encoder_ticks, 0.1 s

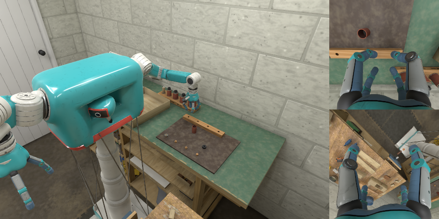R joints 85 105 -59 127 115 -101 -43, 298 -379 454, 1 -9 -100, 2 100 -9, 126, tips 0 -73 123, 72 0 123, 0 72 123, -72 0 123. L joints -33 51 29 124 59 -100 47, 180 564 144, 0 1 -100, -71 -71 0, 44, tips 0 29 123, 29 0 123, 0 -29 123, -28 0 124. Torso joints 625. Base. Camera 775 -360 901, -55 61 -58, 75 66 -1
3013,3238,1377,3497,3362,901,1555,126,0,-73,123,72,0,123,0,72,123,-72,0,123,1671,2630,2378,3456,2724,907,2577,44,0,29,123,29,0,123,0,-29,123,-28,0,124,625,0,0,2048

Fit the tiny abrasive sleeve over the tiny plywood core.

3012,3238,1376,3498,3361,902,1554,126,0,-73,123,72,0,123,0,72,123,-72,0,123,1775,2685,2270,3427,2730,915,2664,44,0,30,123,29,0,123,0,-30,123,-29,0,124,626,0,0,2048
